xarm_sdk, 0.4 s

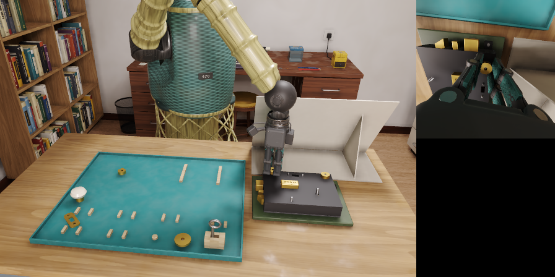R 705 91 77, 0 0 -100, -85 52 0, 21. Base. Camera 1492 -304 641, -85 21 -48, 24 97 0
arm.set_servo_cartesian([705.4, 90.7, 77.4, -179.9, -0.2, -121.6])
arm.set_gripper_position(160)
base.move(0.0, 0.0, 0.0)

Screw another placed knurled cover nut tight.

arm.set_servo_cartesian([706.2, 89.6, 76.2, -180.0, -0.2, -121.3])
arm.set_gripper_position(252)
base.move(-0.1, 0.0, 0.0)
